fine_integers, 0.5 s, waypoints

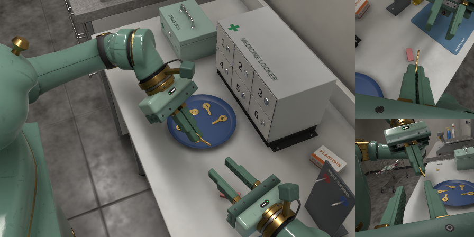R 489 -79 167, -27 96 -1, 96 27 0, 30. L 472 19 168, 32 -59 -74, -88 -48 0, 2. Camera 299 -413 800, 19 60 -78, 93 -37 -5
48860,-7948,16710,-10055,-13395,-10014,3040,47243,1872,16845,22638,-13479,8666,159

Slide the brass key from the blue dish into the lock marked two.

51943,-5300,15608,-13357,-11410,-13252,3040,52232,9841,16476,26688,-7388,10259,47
